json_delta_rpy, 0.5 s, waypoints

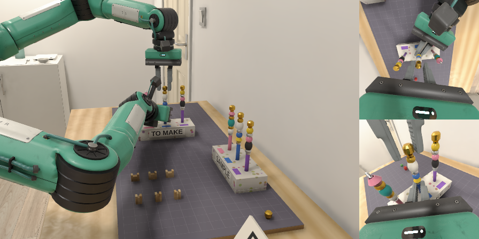R 653 140 84, 51 76 -40, 83 -56 -1, 8. L 652 143 182, 0 0 -100, -96 27 0, 23. Base. Camera 497 -869 450, 19 92 -35, 98 -20 0

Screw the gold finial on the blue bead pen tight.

{"right": {"position": {"x": -0.7, "y": 0.2, "z": -0.9}, "rotation": {"roll": -0.2, "pitch": 0.0, "yaw": -0.2}, "grip": 0.00}, "left": {"position": {"x": 0.2, "y": 0.7, "z": 0.9}, "rotation": {"roll": -0.1, "pitch": 0.0, "yaw": 25.9}, "grip": 0.00}, "base": {"forward": 0.6, "left": -0.8, "turn_left": 0.0}}
